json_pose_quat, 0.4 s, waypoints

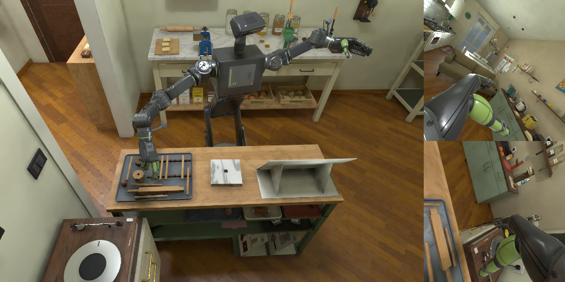R 573 -603 1072, 12 -36 -93, 93 37 -2, 96, tips 15 -12 123, 23 106 124, 6 106 125, -10 40 66, -21 39 60. L 414 445 1436, 99 4 -14, 2 -99 -15, 96, tips 15 12 123, 21 -106 124, 4 -106 125, -13 -107 122, -28 -104 102. Base. Camera 1326 -527 1999, -67 19 -72, 26 97 2
{"right": {"position": [0.573, -0.603, 1.072], "rotation": [0.152, 0.548, 0.814, -0.117], "gripper": 0.096, "thumb": [0.015, -0.012, 0.123], "index": [0.023, 0.106, 0.124], "middle": [0.006, 0.106, 0.125], "ring": [-0.010, 0.040, 0.066], "little": [-0.021, 0.039, 0.060]}, "left": {"position": [0.414, 0.445, 1.436], "rotation": [0.061, -0.754, 0.041, -0.652], "gripper": 0.096, "thumb": [0.015, 0.012, 0.123], "index": [0.021, -0.106, 0.124], "middle": [0.004, -0.106, 0.125], "ring": [-0.013, -0.107, 0.122], "little": [-0.028, -0.104, 0.102]}, "base": [0.000, 0.000, 0.000]}

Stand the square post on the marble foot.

{"right": {"position": [0.502, -0.637, 1.071], "rotation": [0.031, 0.650, 0.759, -0.036], "little": [-0.021, 0.038, 0.060]}, "left": {"rotation": [0.061, -0.754, 0.040, -0.653]}}
